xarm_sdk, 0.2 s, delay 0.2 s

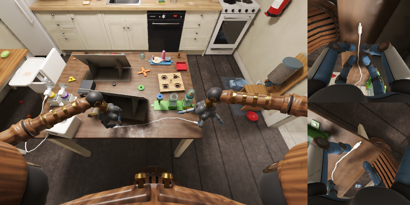R 514 -324 86, -1 0 -100, -96 28 1, 50, tips 0 -40 172, 146 0 157, 0 30 164, -144 0 159. L 484 252 107, 2 -16 -99, 60 79 -11, 32, tips 0 26 179, 26 0 179, 0 -26 179, -26 0 179. Base. Head 0 57. Camera 106 0 938, 54 0 -84, 0 -100 0
right.set_servo_cartesian([514.1, -323.6, 85.8, 179.5, 0.0, -106.5])
right.set_gripper_position(219)
right.move_thumb(0.0, -40.3, 172.1)
right.move_index(145.6, -0.1, 157.2)
right.move_middle(0.0, 29.7, 163.6)
right.move_ring(-144.1, 0.0, 159.3)
left.set_servo_cartesian([484.1, 252.0, 106.6, -173.5, 6.4, 143.7])
left.set_gripper_position(139)
left.move_thumb(0.0, 25.7, 179.2)
left.move_index(26.1, 0.2, 179.3)
left.move_middle(0.0, -25.8, 179.0)
left.move_ring(-26.2, 0.4, 179.0)
base.move(0.0, 0.0, 0.0)
head.move(0.0, 57.2)

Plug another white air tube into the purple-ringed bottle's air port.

right.set_servo_cartesian([517.3, -325.9, 55.6, 179.8, 0.1, -105.0])
right.set_gripper_position(140)
right.move_thumb(0.0, -26.4, 162.7)
right.move_index(145.8, -0.1, 157.1)
right.move_middle(0.0, 25.0, 163.3)
right.move_ring(-145.9, 0.0, 157.9)
left.set_servo_cartesian([486.2, 250.1, 77.8, -172.9, 6.8, 144.7])
left.set_gripper_position(140)
left.move_thumb(0.0, 26.0, 179.2)
left.move_index(26.2, -0.3, 179.2)
left.move_middle(0.3, -26.5, 178.8)
left.move_ring(-26.5, 0.3, 179.0)
base.move(0.0, 0.2, 0.0)
head.move(-0.1, 57.3)
